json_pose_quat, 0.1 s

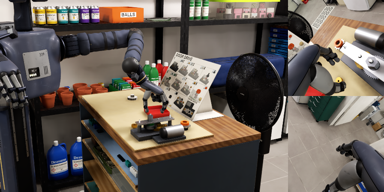R 454 -353 306, 0 0 -100, 100 0 0, 96, tips 15 -12 123, 21 106 124, 4 106 125, -13 107 122, -28 104 102. L 508 302 99, 0 1 -100, -80 -60 0, 50, tips 15 -14 124, 24 -79 126, 7 -79 126, -10 -40 66, -21 -39 59. Base. Camera 1283 -882 590, -55 78 -29, 82 58 0
{"right": {"position": [0.454, -0.353, 0.306], "rotation": [0.000, 0.707, 0.707, 0.000], "gripper": 0.096, "thumb": [0.015, -0.012, 0.123], "index": [0.021, 0.106, 0.124], "middle": [0.004, 0.106, 0.125], "ring": [-0.013, 0.107, 0.122], "little": [-0.028, 0.104, 0.102]}, "left": {"position": [0.508, 0.302, 0.099], "rotation": [0.003, -0.894, 0.448, 0.001], "gripper": 0.050, "thumb": [0.015, -0.014, 0.124], "index": [0.024, -0.079, 0.126], "middle": [0.007, -0.079, 0.126], "ring": [-0.010, -0.040, 0.066], "little": [-0.021, -0.039, 0.059]}, "base": [0.000, 0.000, 0.000]}

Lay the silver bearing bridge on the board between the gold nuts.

{"left": {"position": [0.524, 0.282, 0.119], "rotation": [0.003, -0.784, 0.621, 0.001], "middle": [0.007, -0.079, 0.125]}}
